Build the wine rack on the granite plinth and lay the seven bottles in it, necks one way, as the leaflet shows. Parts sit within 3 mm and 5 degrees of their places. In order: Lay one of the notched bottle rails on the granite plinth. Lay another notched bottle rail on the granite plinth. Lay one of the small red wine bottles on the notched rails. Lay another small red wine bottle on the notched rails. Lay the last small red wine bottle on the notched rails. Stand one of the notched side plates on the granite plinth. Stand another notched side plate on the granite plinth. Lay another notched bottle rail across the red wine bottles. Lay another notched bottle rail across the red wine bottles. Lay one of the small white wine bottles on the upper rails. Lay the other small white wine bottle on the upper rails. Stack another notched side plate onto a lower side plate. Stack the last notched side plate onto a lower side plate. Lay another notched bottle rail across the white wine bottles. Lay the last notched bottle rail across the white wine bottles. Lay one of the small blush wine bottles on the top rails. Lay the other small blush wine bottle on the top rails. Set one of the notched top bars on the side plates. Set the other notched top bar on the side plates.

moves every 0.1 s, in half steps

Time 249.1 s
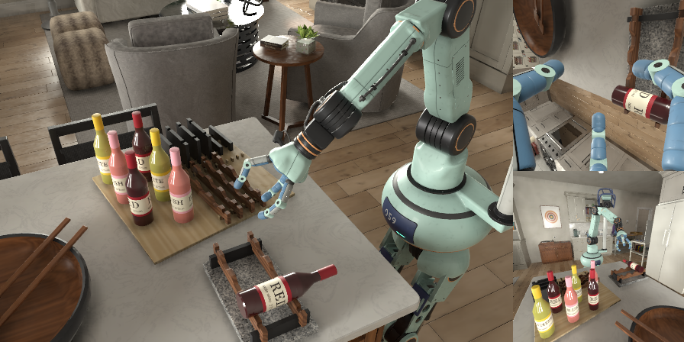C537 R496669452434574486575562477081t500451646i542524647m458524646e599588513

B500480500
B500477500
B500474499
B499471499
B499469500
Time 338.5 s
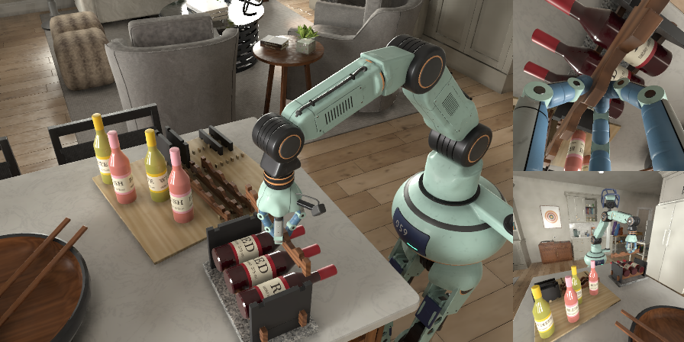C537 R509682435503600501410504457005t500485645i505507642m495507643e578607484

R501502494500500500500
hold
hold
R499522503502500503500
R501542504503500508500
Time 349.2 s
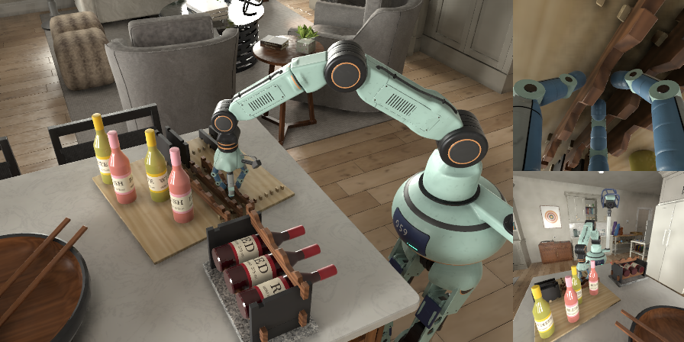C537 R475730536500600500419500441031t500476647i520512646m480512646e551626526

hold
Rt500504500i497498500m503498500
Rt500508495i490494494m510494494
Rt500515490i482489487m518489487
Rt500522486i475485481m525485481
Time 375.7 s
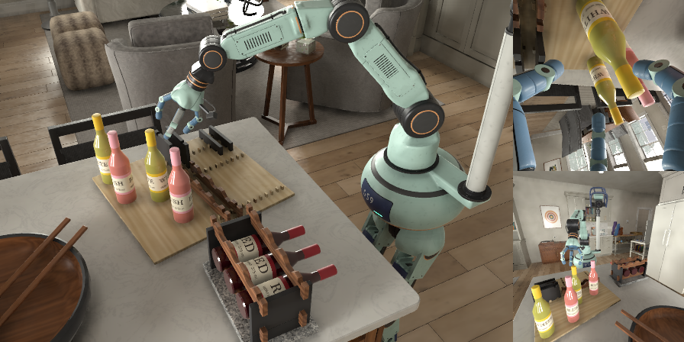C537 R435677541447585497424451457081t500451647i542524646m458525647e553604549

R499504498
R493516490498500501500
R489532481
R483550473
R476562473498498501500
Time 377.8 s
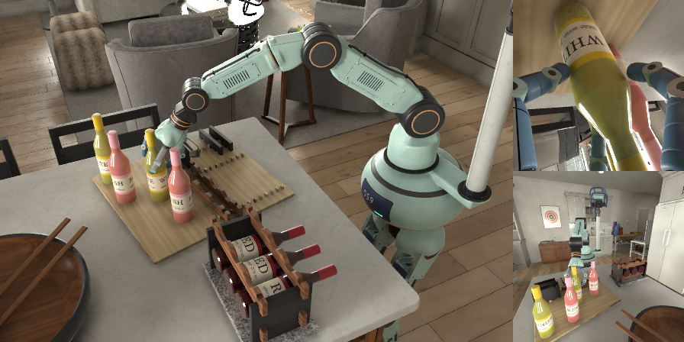C537 R422704534446584495425450457067t500459647i536521646m464521647e537622546

Rt500500499i496498500m504498500
R500500500t500499500i496498500m504498500
Ri496498500m504498500
Ri501500500m504498500
Rt500507499i492495498m508495498
Rt500520495i476486491m524486491
Rt500532489i462479480m537479480
Rt500533487i459477476m540477476
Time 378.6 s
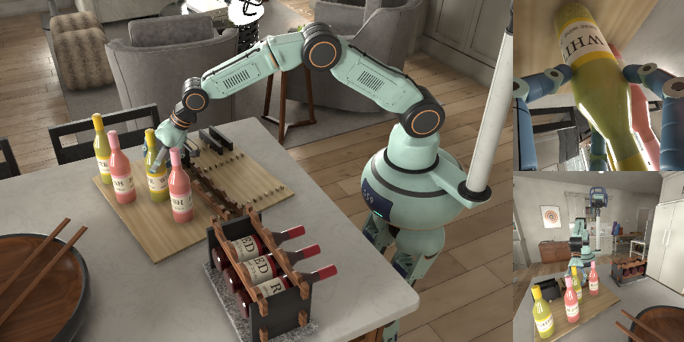C537 R422704534446584495425450457058t500461646i532518646m469518646e537622546

R500492500
R500476500
R499464498m539479476
R500458500i459479476
R503468501
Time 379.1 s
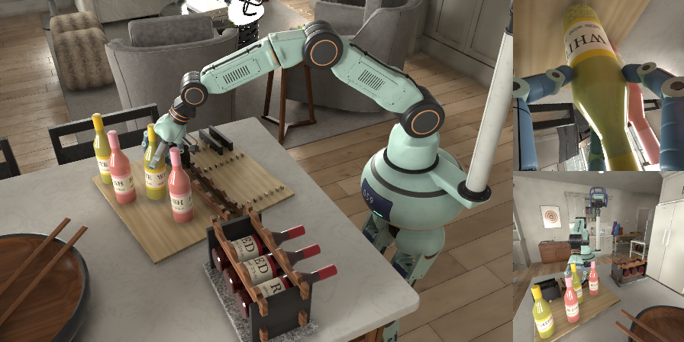C537 R421698534447584495425450457056t500463646i532517646m470515646e538620546

R503480501
Rm539482477
hold
hold
R503472501i459479476m540483476
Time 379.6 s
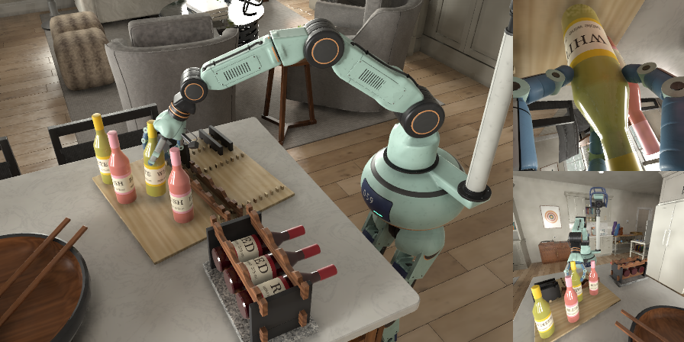C537 R422696534447585495425450457056t500463646i532517646m470515646e538619546

R503446501
R506418501499496503500
R511404502498490504500
R517392503497484507500
R522390504497478509500
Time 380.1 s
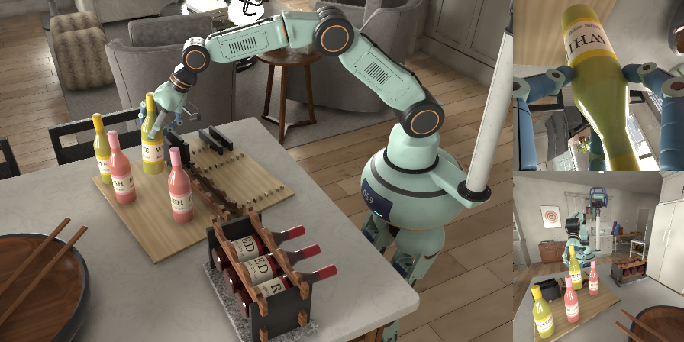C537 R424673534444582489431447451056t500463646i532517646m470516646e544612548

R528394505496472512500
R532396505495468513500t500530488i458480475m540484476
R535406505496466515500
R535418505497466517500
R535430505499466516500t500529488i459480476
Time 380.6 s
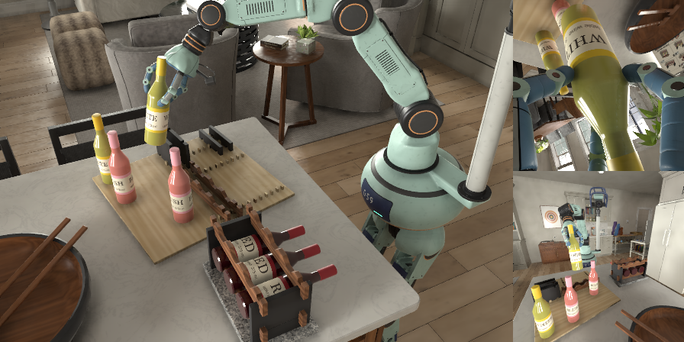C537 R431650535440575471453438437056t500463646i532517646m470516646e556601553

R535434505500466517500
R535440505500464517500
R533446506500466517500
R532450505500466517500
R534452503501466519500
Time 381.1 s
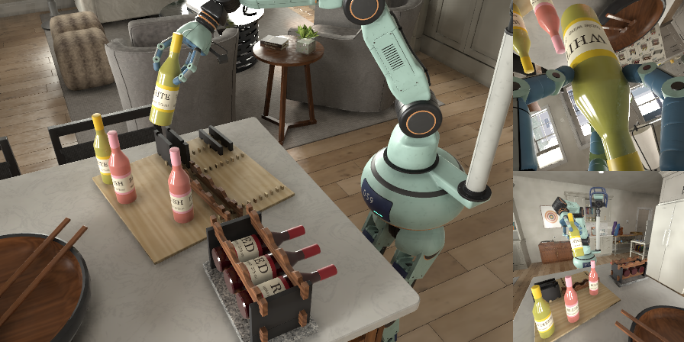C537 R440635535441565452485433427055t500463645i533517646m470516646e564595557

R534454501504466519500
R535454498504468519500
R535456495505468521500t500528489i458481476m541484475
R538458491506468520500
R540460487506468520500
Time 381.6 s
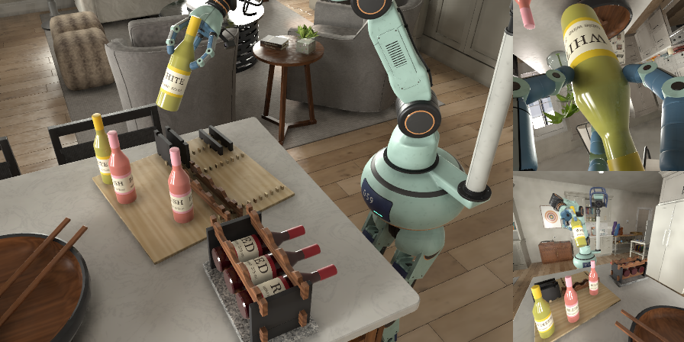C537 R451622534447557437524439425056t500464645i533518646m471516646e569593559

R540460484506468520500
R541460479508470522500
R542462473509470523500
R546464468509470523500
R547464465509470523500
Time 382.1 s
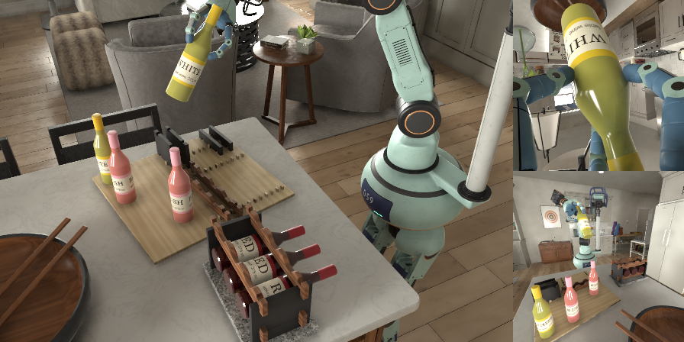C537 R462612526455552427556453432056t500464645i533518646m471517646e575590559

R546466461510472522500
R548468457511472524500t500527490m541484475
R550470453511472524500
R553470446513472523500
R555472443514474524500
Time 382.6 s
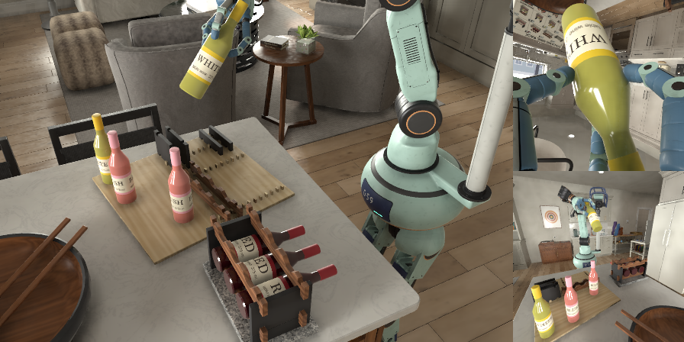C537 R476605513464553423580475445056t500464645i533518646m471517646e584586555

R556474437513476525500
R557476431514476527500
R561476426515476526500t500526491i457482476
R562478421515476526500
R563480418515478526500
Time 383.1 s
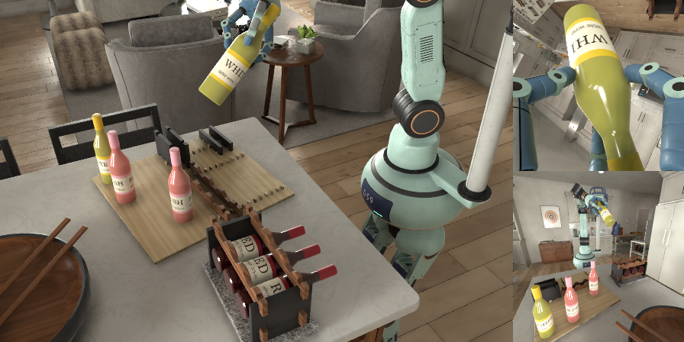C537 R492599493467556424593503463055t500466645i533519646m471518646e596583552

R561482416518478526500
R561484416518478526500
R556488423517480527500
R551492429517482527500t500523491m541484475
R547498434519482528500
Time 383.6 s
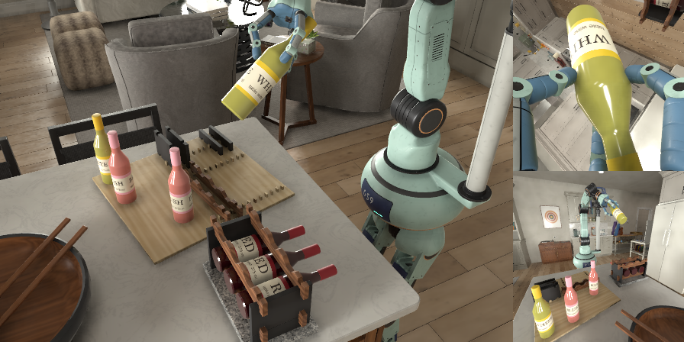C537 R506597473467561428594529481055t500466645i533520646m471518646e605582551

R542502437519482528500
R536504443519484528500
R533508448519484528500
R527512455519484528500t500521492i456480476
R522518461520486530500
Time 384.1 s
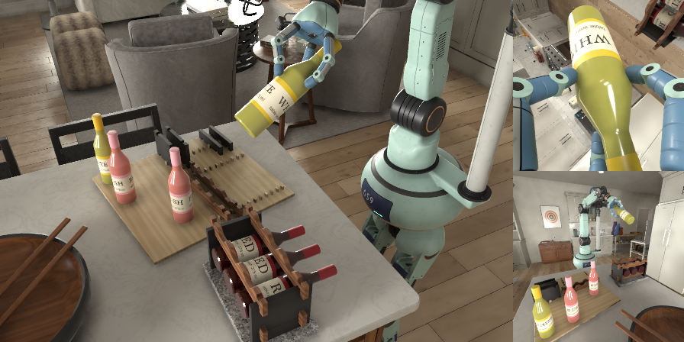C537 R516601457461566436583556506055t500467645i533521646m471518646e606582551

R516524467520488530500m542484474
R513524474519488528500
R508514487510492518500
Rt500520492m543485474
R501496504499500503500
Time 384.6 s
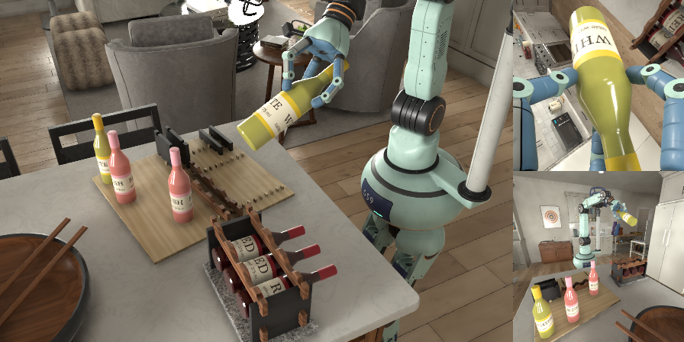C537 R518606452454566440572567518055t500468645i533521646m471518646e606582551

Rt500519493m542485475
hold
R502498499499500503500i457479475m543485474
R501514494507496514500
R499530491517492525500
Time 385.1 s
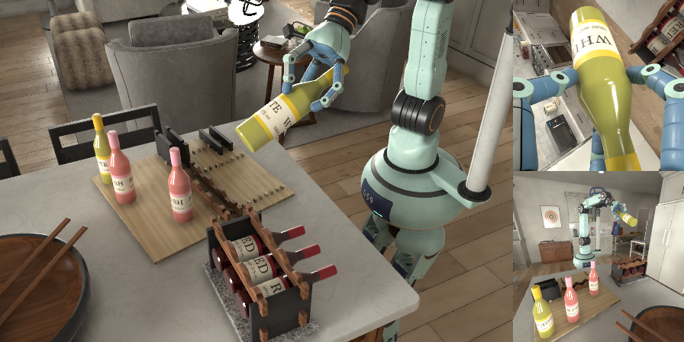C537 R518608451451565442568570522055t500468645i533522646m471519646e606582551

R495540493522492529500t501518493
R489546498523492530500m543485474
R483552507523494530500
R477558513524494532500m543486474
R475562517523496530500t501517494
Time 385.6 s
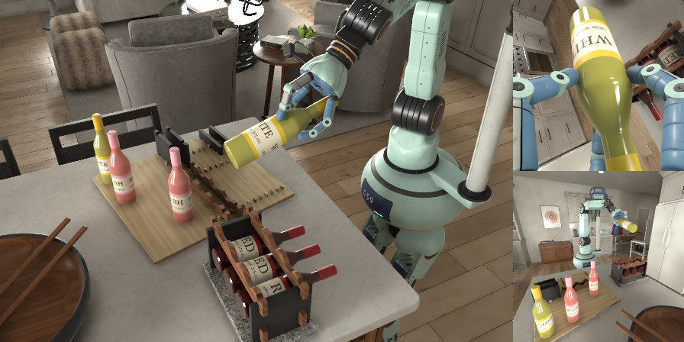C537 R513623452437562453545578543055t500468645i533522646m471519646e606582551

R474562518522496529500
R476560519519498528500
R480556516517498525500
R483554514515498521500t501516494
R485550513514500520500i457478475m544486474
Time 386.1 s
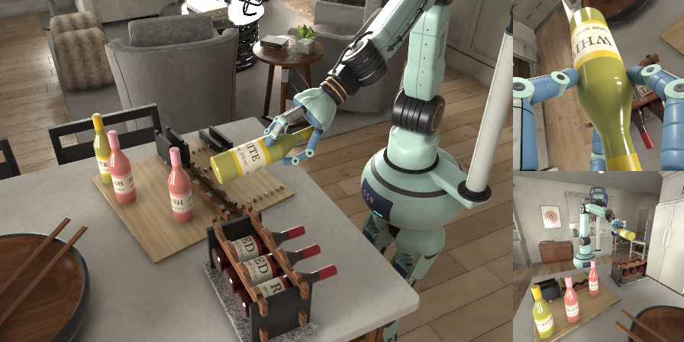C537 R506640456425554461527578557055t500468645i533522646m471520646e604582548

R486550512512502518500
R485552510512502518500m544487474
R485558510514500517500t501515494
R485562510513500515500
R488574511511502516500m544486474
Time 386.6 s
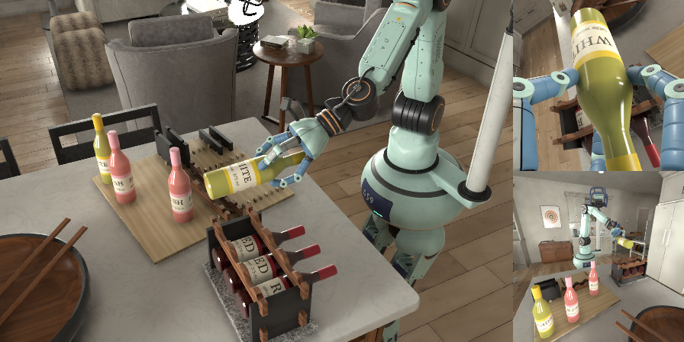C537 R501656459418548468517573566055t500468645i533522646m471520646e599584542

R490582510511502516500t501515495
R490588507509500513500t501515495i456479475
R493584505505500511500t501515495
R498568504t501515495
R501546502501500504500t501515495
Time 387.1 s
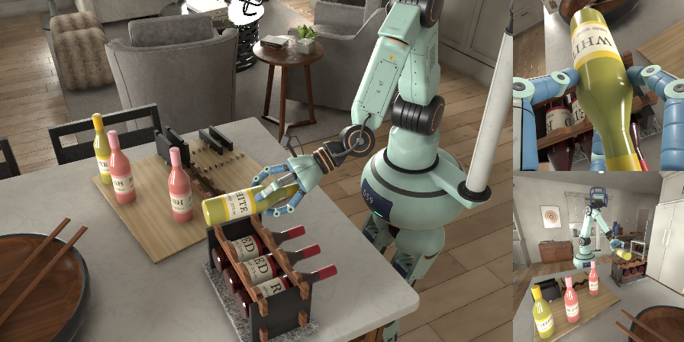C537 R499678461414542472511570570055t500468645i532523646m471520646e589589529

R501522502t501515495m544486474
Rt501515495
R501496502t501515495
Rt501515495
Rt501515495
Rt501515495
R501496502t501515495
Rt501515494
R501496502t501515494
Rt501514495
Rt501514495
Rt501514495
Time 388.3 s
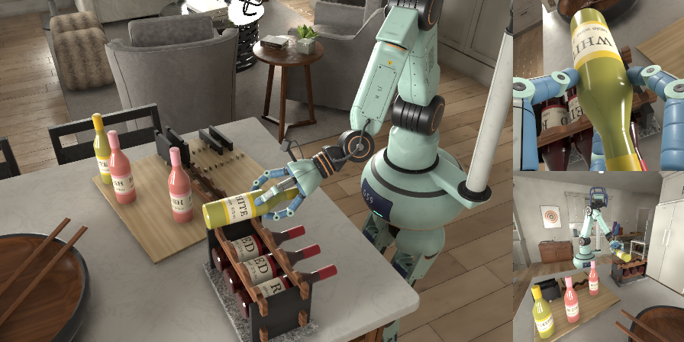C537 R499680461414542472511570571055t500469645i532523646m471520646e588590527

R504500502499498503500t501514495
R508508502501492504500t501514495
R513518501499490503500t501514495
R516526501498490504500t501514495
R511528502498492504500t501514495
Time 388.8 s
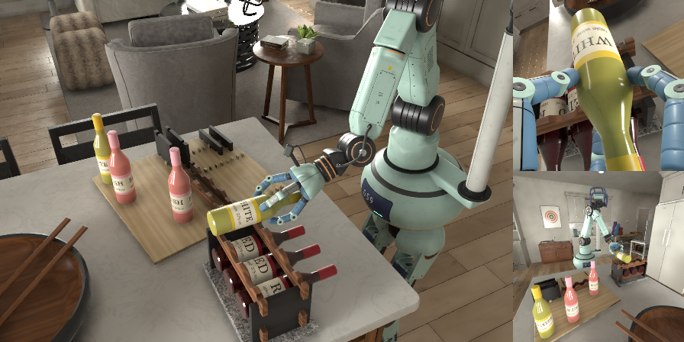C537 R502685461415541466505570571055t500469645i532523646m471520646e587590526

R506526501t501514495
R503516501t501514495i456479474
Rt501514495
R501498502t501514495
Rt501514495
Rt501514495m544485474
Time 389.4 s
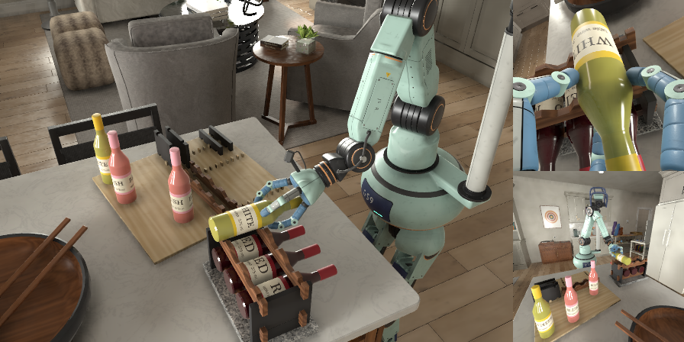C537 R502688461416541465504570571055t500469645i532523646m470520646e585592524

R500498500499498503500t501514495
R500502500t501514495
R501506502t501514495
R501506502t501514495
R503506501t501514495
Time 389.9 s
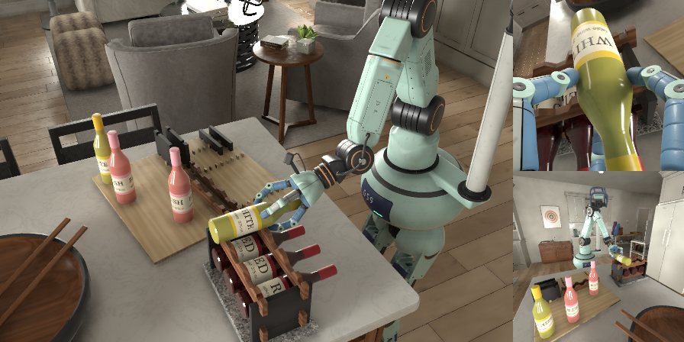C537 R502690461416540464503570571055t500469645i532523646m471520646e584592523

R503506501t501514495
R500496500t501514495m544485473
R500496500t501514495
Rt501514495
Rt501514495
Rt501514495
Rt501514495
R500500500500500500500t501511497i463481482m538485480
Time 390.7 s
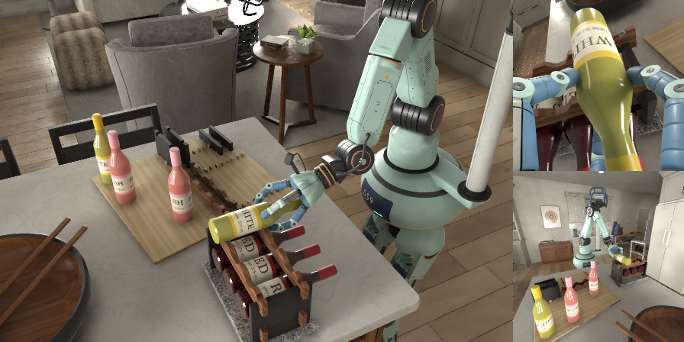C537 R502690461416540464504570571055t500468645i532523646m471520646e584592523

Rt500504499i484493496m516494495
Rt500499500i500501500m499501500
Rt500497500i502502500m498502500
Rt500495500i504502500m497503500
Rt500489501i507502500m493504500
Ri507501500m492503500
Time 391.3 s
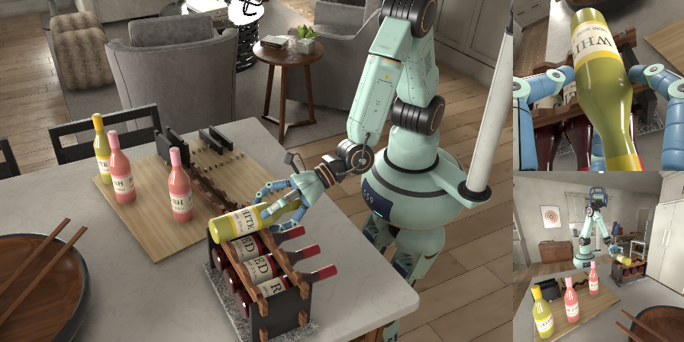C537 R502690461416541464504570571066t500462646i537525646m466522647e584592523

Ri503499500m495501500
Ri500498500
R500500500m500499500
hold
Ri499499500
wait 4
R500502500
hold
hold
R499500498
hold
